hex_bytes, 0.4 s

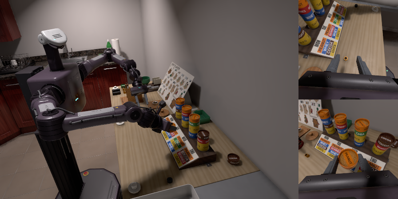R 62 565 800, 52 64 57, 74 1 -68, 55. L -83 583 1091, 23 74 -63, -94 1 -33, 48. Base. Camera 735, -3 45 89, 100 7 0

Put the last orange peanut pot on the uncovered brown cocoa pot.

A7FBE18AF58B7F1A128BE547C1B8495A98FDA5890E800800800
